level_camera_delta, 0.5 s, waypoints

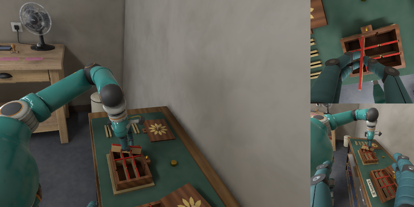R -139 359 191, 5 29 96, 96 -28 4, 126, tips 0 -75 146, 12 74 147, -12 74 147. L -46 515 558, 24 96 12, 5 11 -99, 0, tips 0 8 145, 12 -9 146, -12 -8 146. Base. Camera 1481, 5 50 87, 99 -11 0

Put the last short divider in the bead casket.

R500499500500500500500 L526512456500467502500t500479488i500517492m500516492 B500500500
